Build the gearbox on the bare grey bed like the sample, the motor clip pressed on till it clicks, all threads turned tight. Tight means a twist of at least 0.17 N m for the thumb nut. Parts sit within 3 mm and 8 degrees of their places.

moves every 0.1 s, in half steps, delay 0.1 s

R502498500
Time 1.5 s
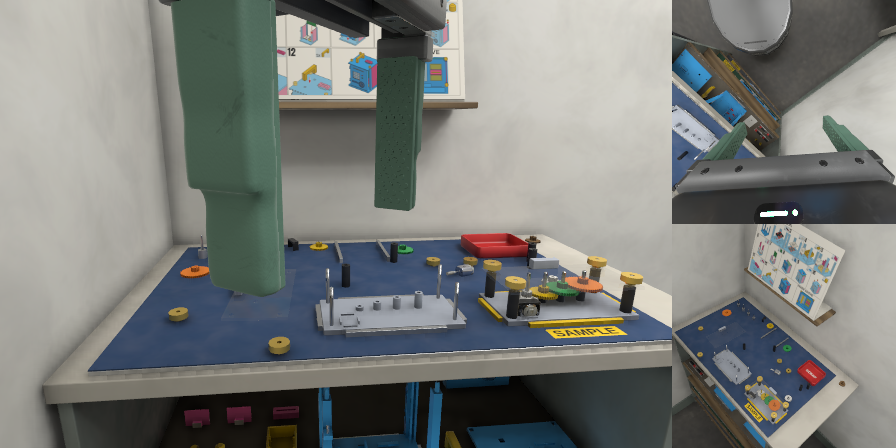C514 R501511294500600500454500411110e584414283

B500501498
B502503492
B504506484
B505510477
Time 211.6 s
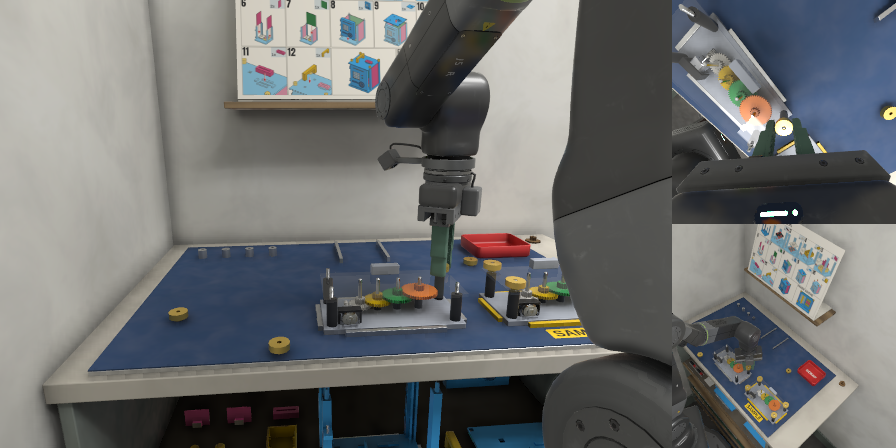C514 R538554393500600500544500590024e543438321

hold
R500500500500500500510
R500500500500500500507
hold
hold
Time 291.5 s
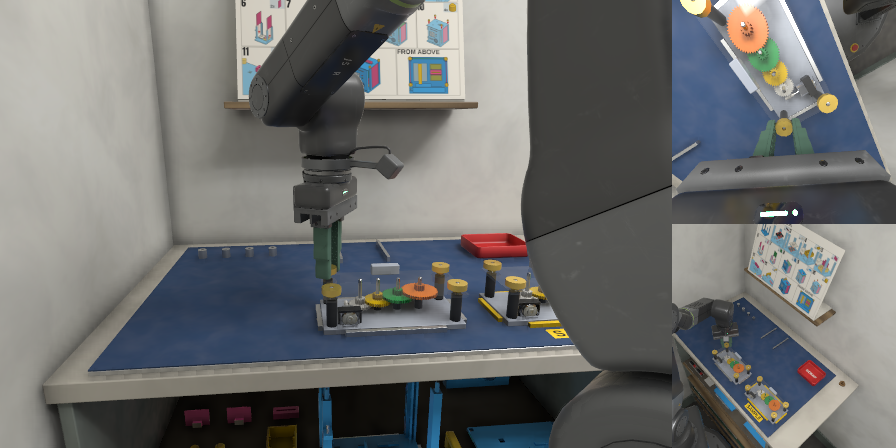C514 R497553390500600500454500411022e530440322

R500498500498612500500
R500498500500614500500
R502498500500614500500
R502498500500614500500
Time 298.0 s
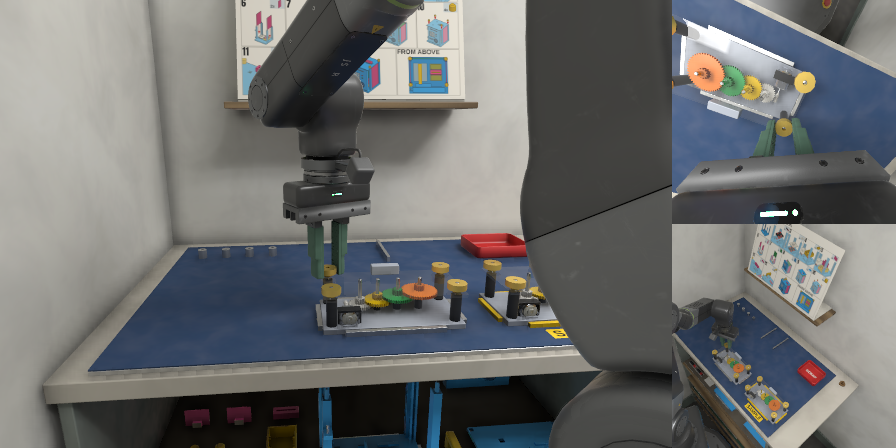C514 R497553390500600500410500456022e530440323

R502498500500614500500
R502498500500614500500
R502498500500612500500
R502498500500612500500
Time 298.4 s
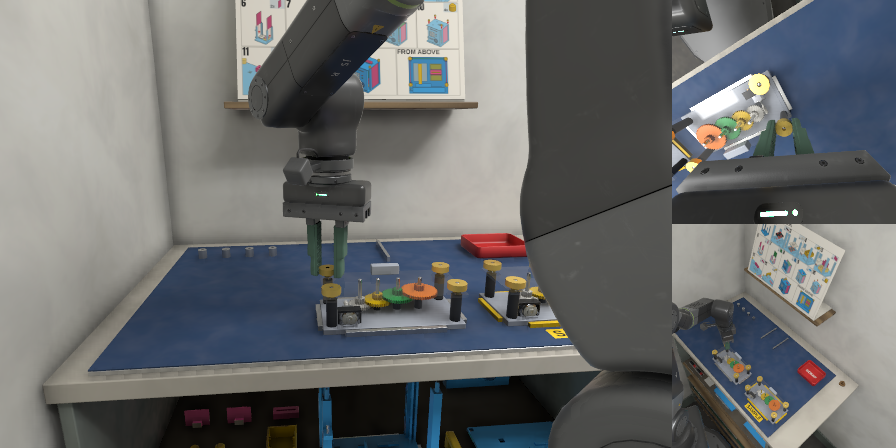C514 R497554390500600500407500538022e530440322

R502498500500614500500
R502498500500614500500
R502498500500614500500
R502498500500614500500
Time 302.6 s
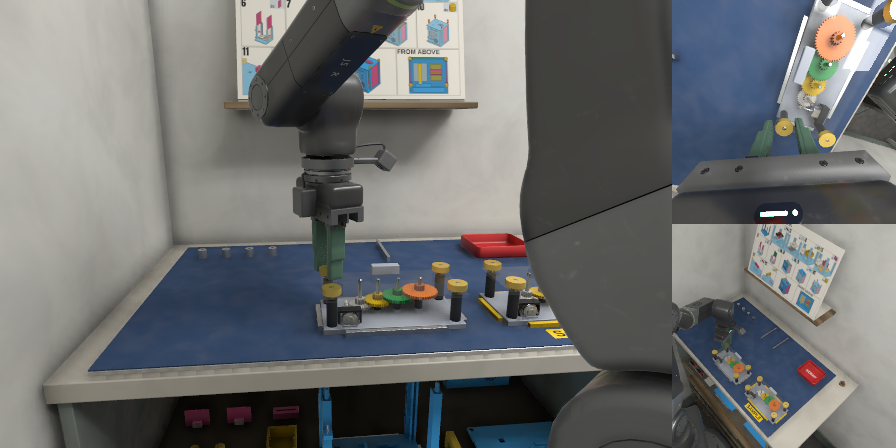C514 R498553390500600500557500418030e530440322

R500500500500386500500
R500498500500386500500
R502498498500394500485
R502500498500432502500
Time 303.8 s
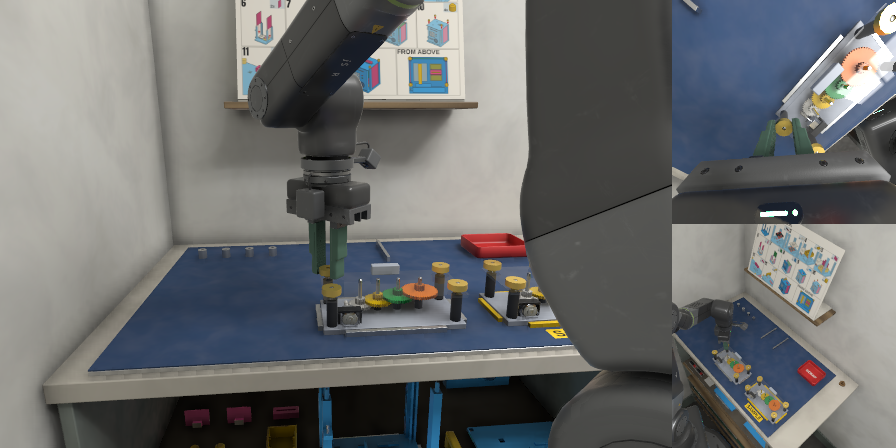C514 R497553390500600500571500430022e530440322

R502498500500614500500
R502498498500614500500
R502498498500614500500
R502498498500614500500
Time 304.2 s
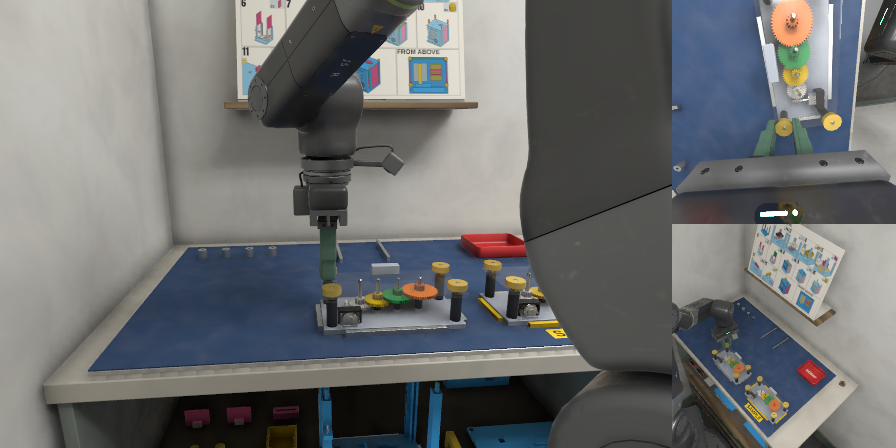C514 R497553390500600500495500400022e530440322

R502498498500614500500
R502498498500614500500
R502498500500614500500
R502498500500612500500
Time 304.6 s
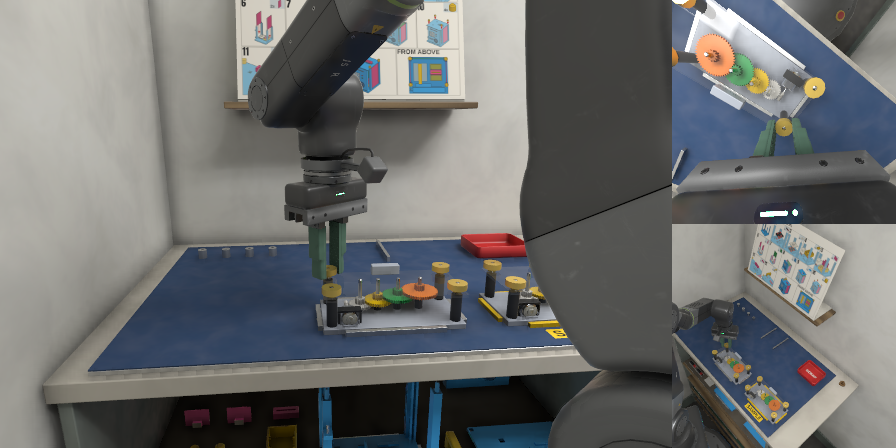C514 R497554390500600500422500438022e530440322

R502498498500612500500
R502498498500614500500
R502498498500614500500
R502498498500614500500
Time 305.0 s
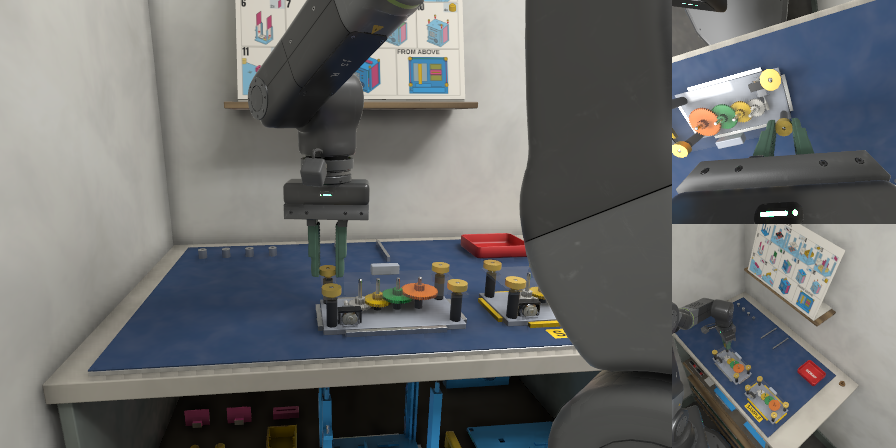C514 R497554390500600500401500517022e530440322

R502498500500614500500
R502498498500614500500
R502498498500614500500
R502498498500614500500
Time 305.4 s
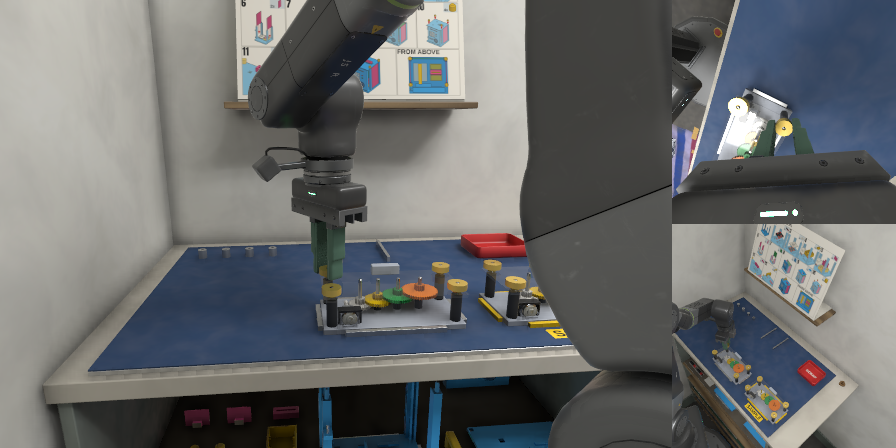C514 R497554390500600500447500585022e530440322

R502498500500614500500
R502498498500614500500
R502498498500606500500
R502498498500568500500
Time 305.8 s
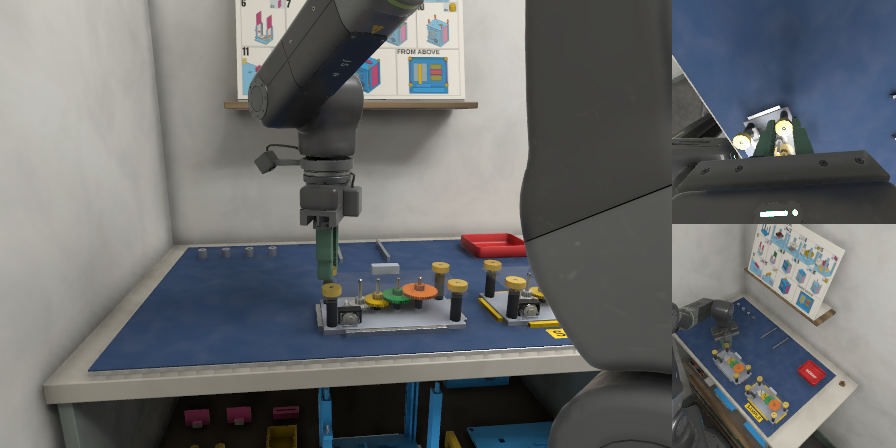C514 R497554390500600500529500596022e530440322

hold
hold
hold
R502498498500502500510
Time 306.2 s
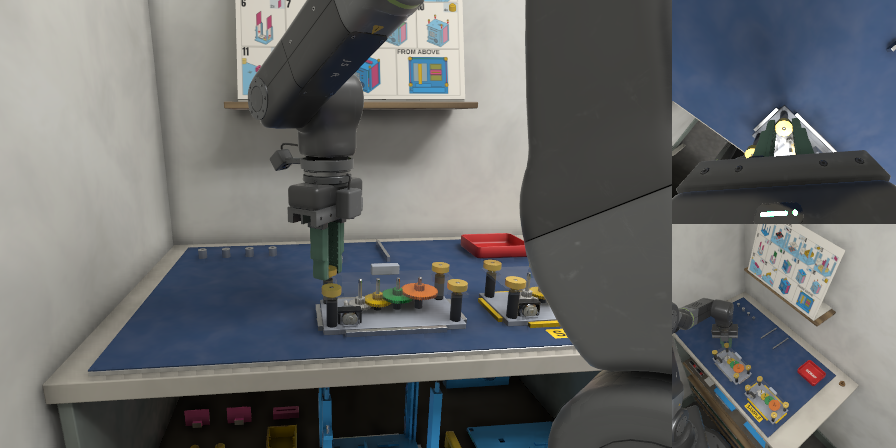C514 R497554390500600500556500583022e530440322

R502498498500496500508
R502498498500454500500
R502498498500410500500
R502498500500390500500
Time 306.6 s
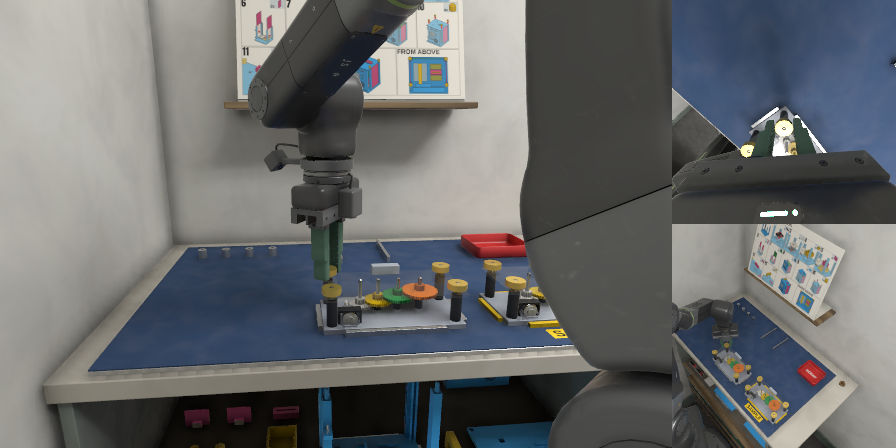C514 R497554390500600500536500593030e530440322

R502500500500386500500
R502500498500384500500
R502498498500384500500
R502498500500384500500
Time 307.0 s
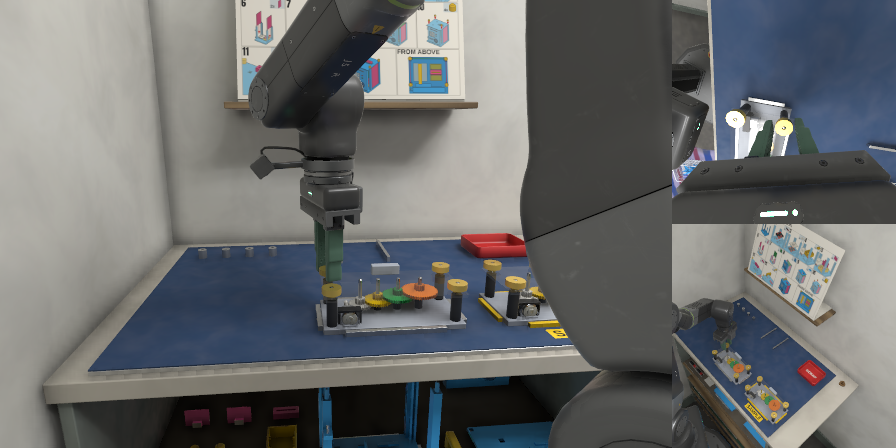C514 R498554390500600500454500589030e530440322

R500498500500384500500
R500500498500386500500
R502500498500386500500
R502500498500384500500
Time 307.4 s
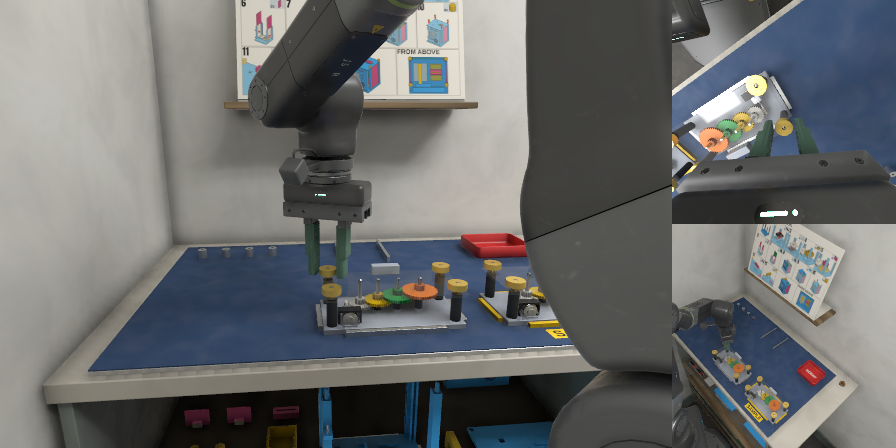C514 R498554390500600500403500523030e530440322

R502498500500384500500
R500498500500384500500
R502498498500386500500
R502500498500386500500
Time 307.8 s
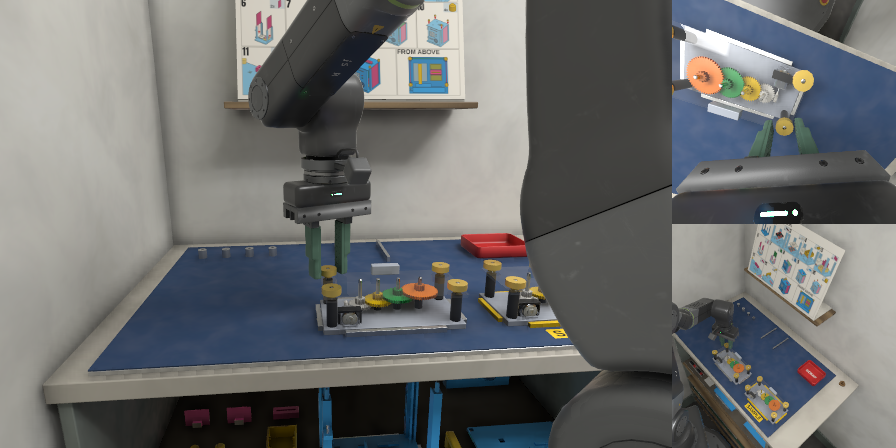C514 R497553390500600500419500441030e530440322

R502500498500384500500
R500500500500384500500
R500498498500384500500
R502498498500386500500
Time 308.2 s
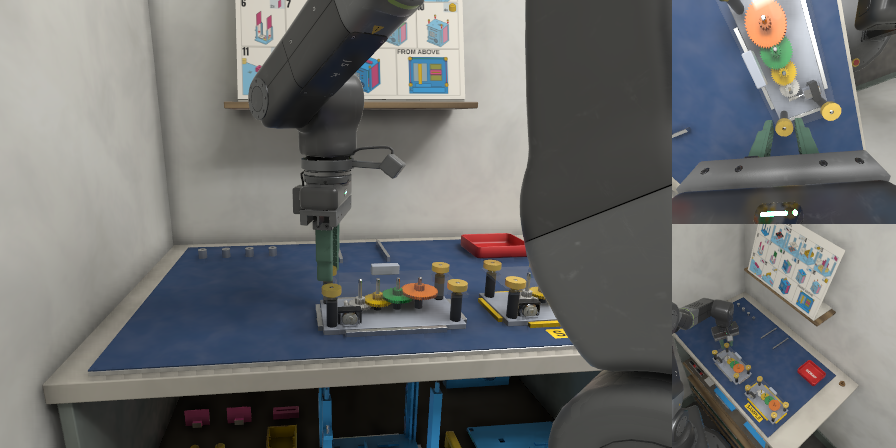C514 R497554390500600500491500400030e530440323

R502498498500386500500
R502500500500384500500
R500500500500392500485
R502498500500430500500
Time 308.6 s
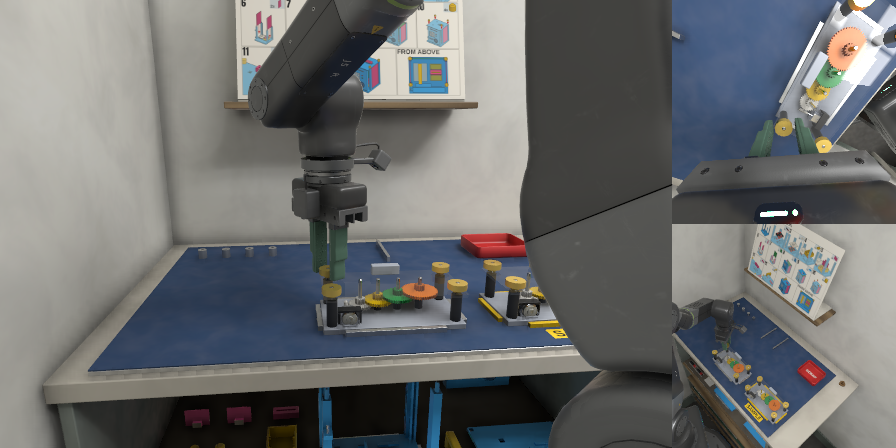C514 R498554390500600500569500428030e530440323

R502498498500480500500
R502498498500544502500
R502500498500594500500
R502500498500616500500
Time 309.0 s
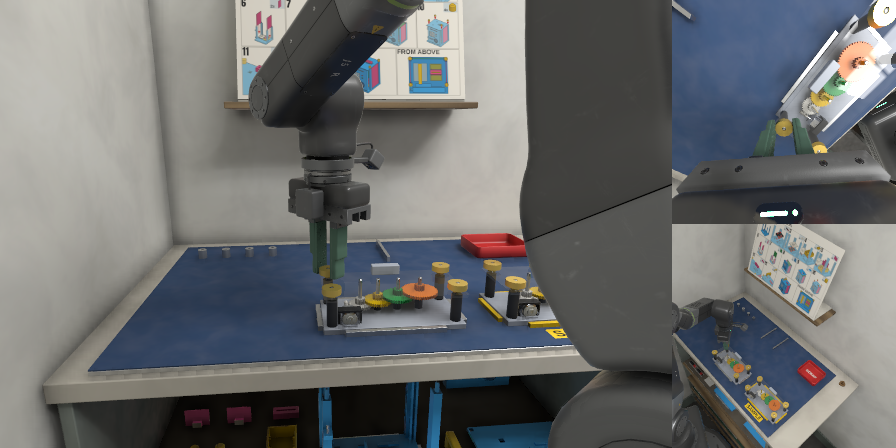C514 R498553390500600500567500426023e530440323

R500500498500620500500
R500500498500620500500
R500500500500620500500
R500500500500620500500
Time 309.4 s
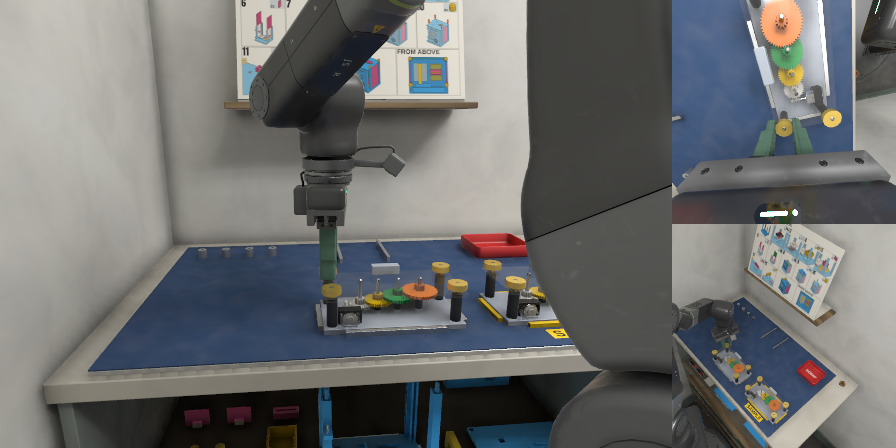C514 R498554390500600500485500401022e530440322

R500500500500620500500
R500500500500620500500
R502500500500620500500
R502500500500620500500
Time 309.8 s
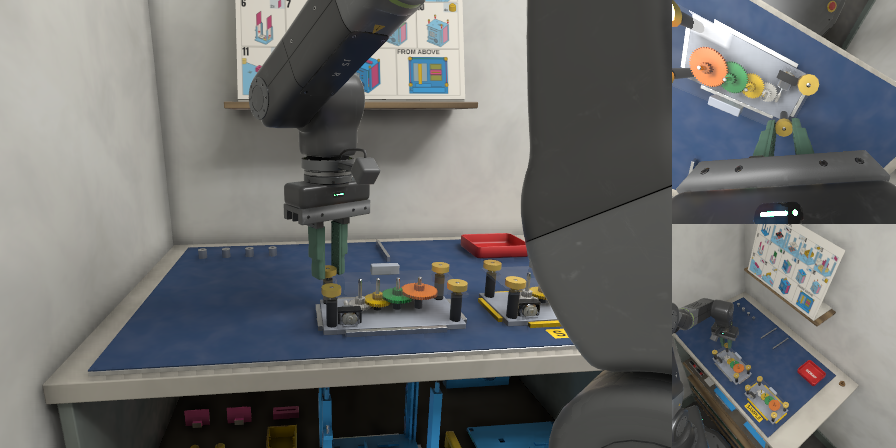C514 R498554389500600500413500450022e530440322

R502500500500620500500
R502500500500620500500
R502500500498620500500
R504500501498620500500
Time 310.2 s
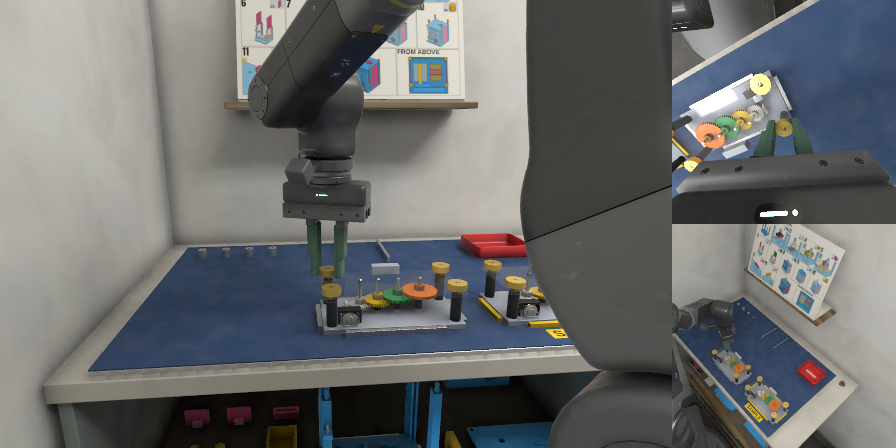C514 R497554389500600500407500536022e530440322

R504500501500612500500
R504500501500570500500
R504500501500526500500
hold
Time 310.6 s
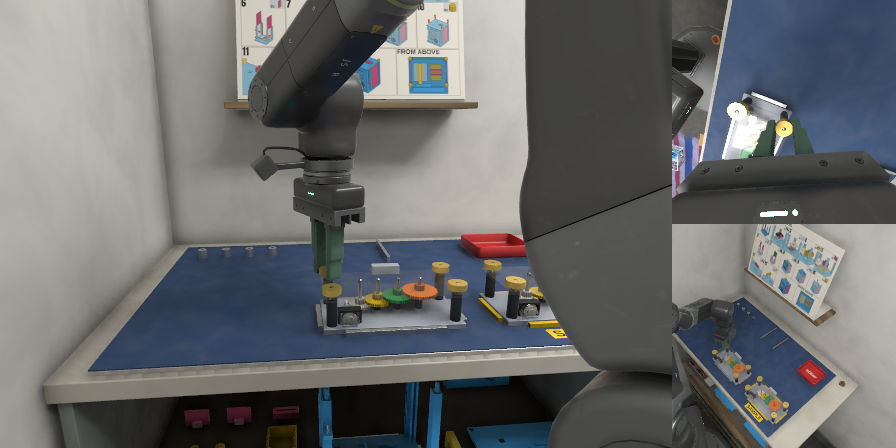C514 R497554390499600500447500585022e530440322

hold
R504500501500548498500
R504500501500590498500
R504500501500568500500
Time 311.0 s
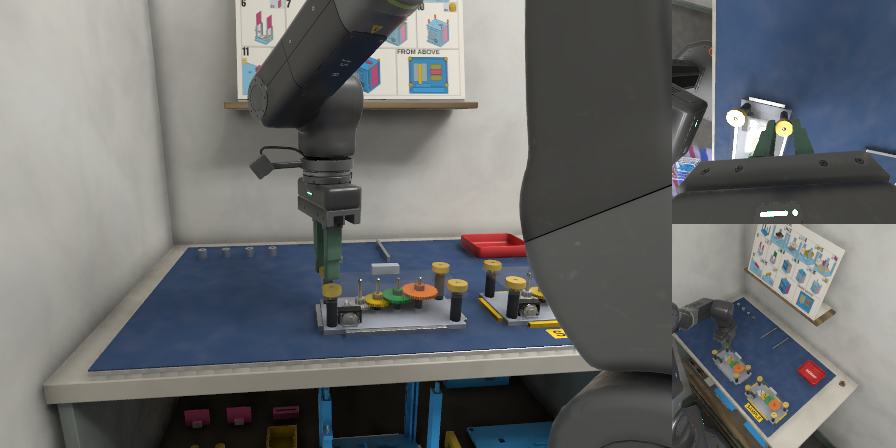C514 R497554390500600500469500595022e530440323

R504500499500526500500
hold
hold
R504500499500538500500
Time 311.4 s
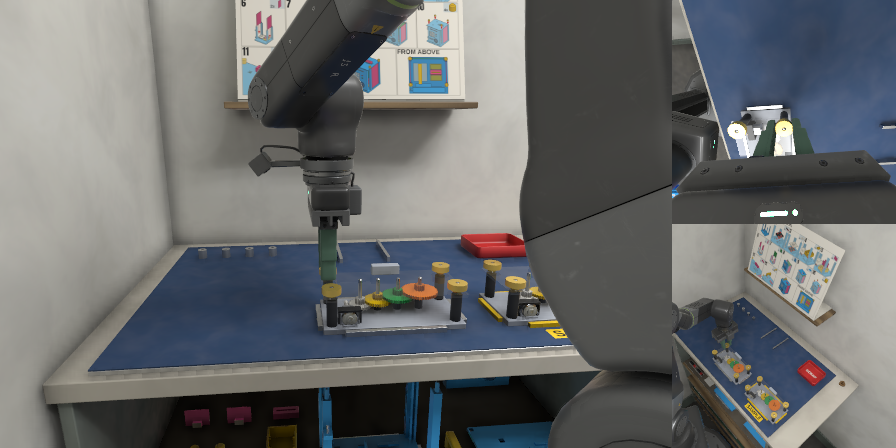C514 R497554390500600500488500599022e530440322

R504500499500570498500
R504500499500554498500
R504500499500522500490
hold
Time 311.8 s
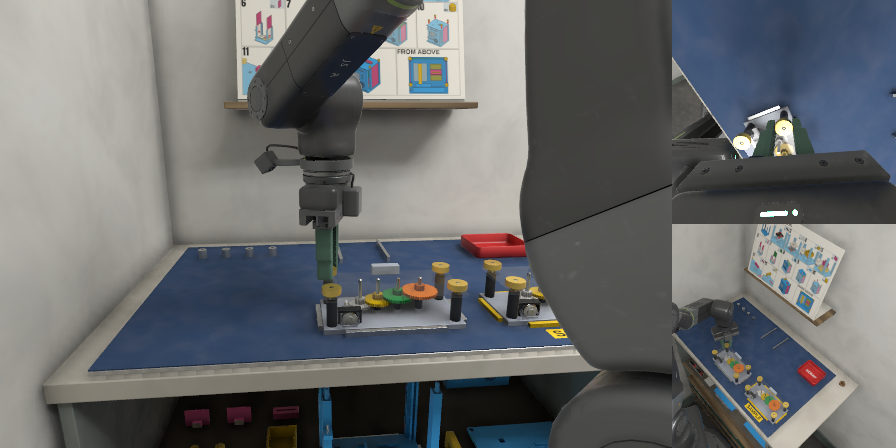C514 R497554390500600500521500598023e530440323

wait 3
R502500498500502500510
R502500498500500500508
hold
hold
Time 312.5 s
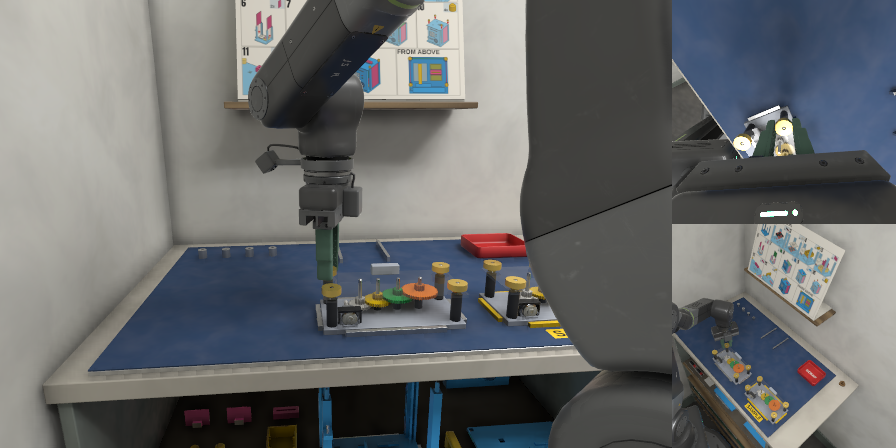C514 R497554390500600500521500598028e530440322

R502498500500502500500
hold
R502488500
R500472498
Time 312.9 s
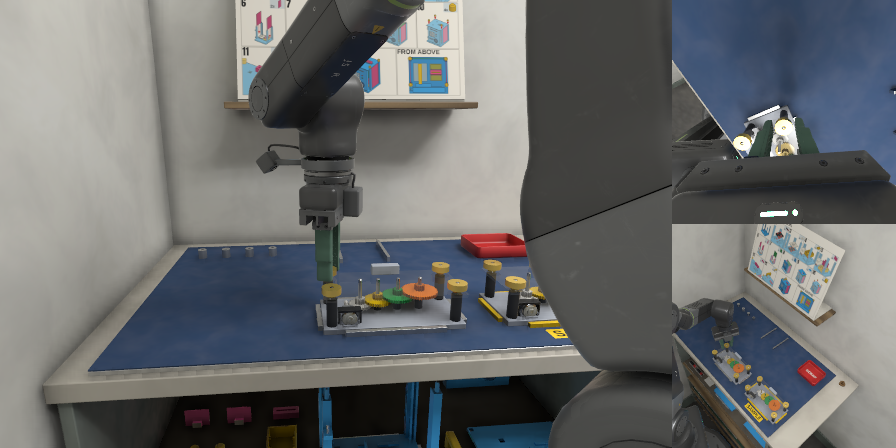C514 R498553390500600500522500597031e530440322

R501452494
R501436490
R504426476500500500529
R506422460
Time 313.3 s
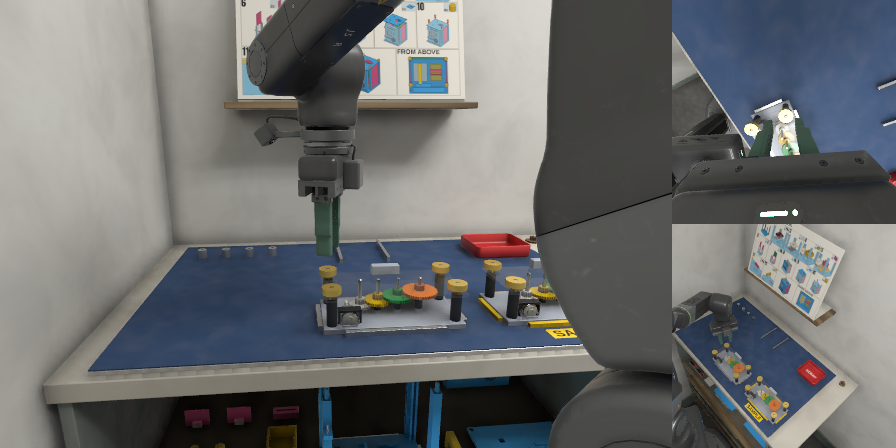C514 R498542388500600500522500597031e533438318

R506430456
R505448464
R503470478
R501488490
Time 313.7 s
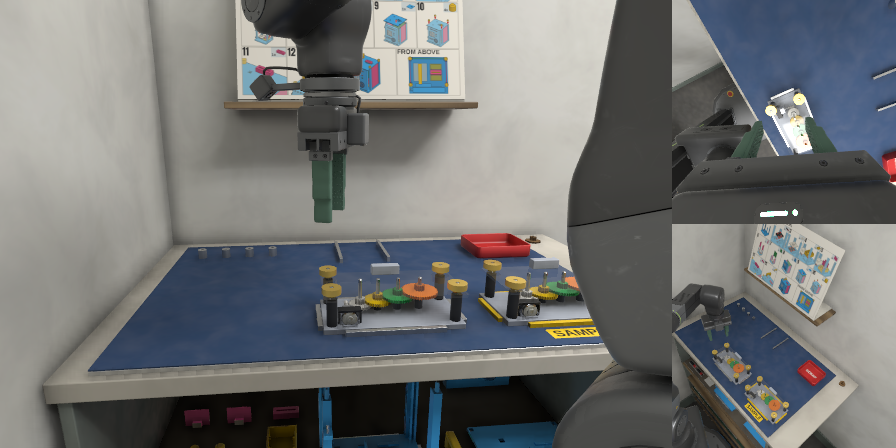C514 R499529380500600501522499597060e541436307

hold
hold
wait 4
R500500502
hold
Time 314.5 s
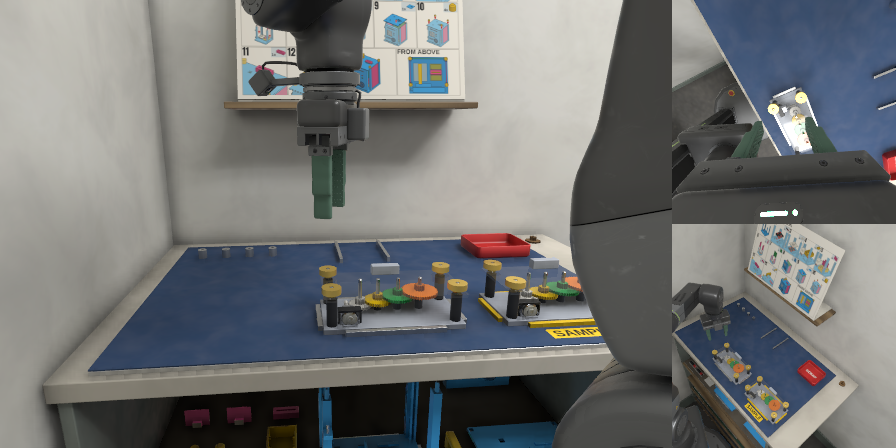C514 R499529380500600500522500597060e542436306

hold
R502500498
hold
hold
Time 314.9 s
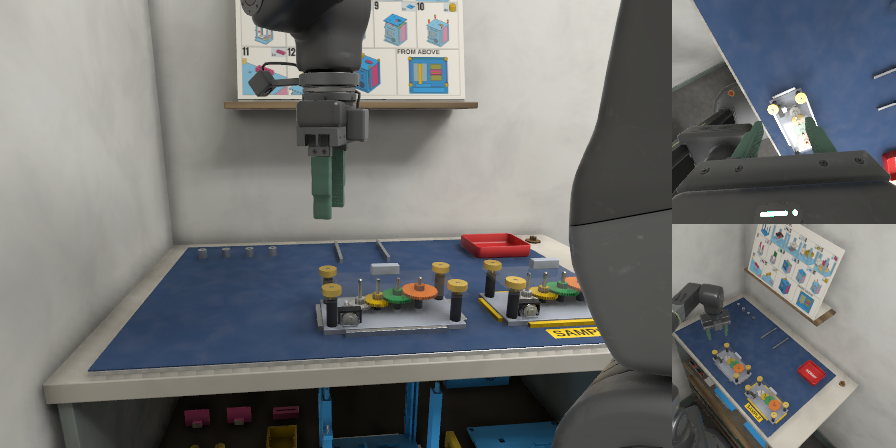C514 R498529380500600500522500597060e542436306

hold
hold
hold
hold
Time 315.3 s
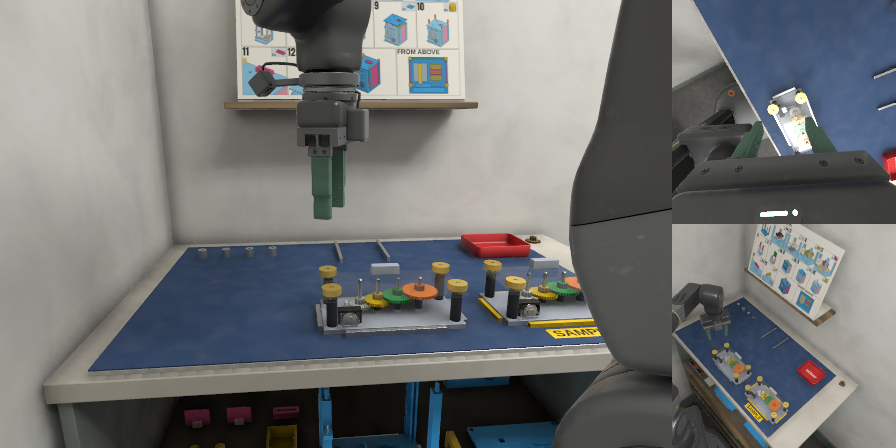C514 R498529380500600500522500597060e542436306

done
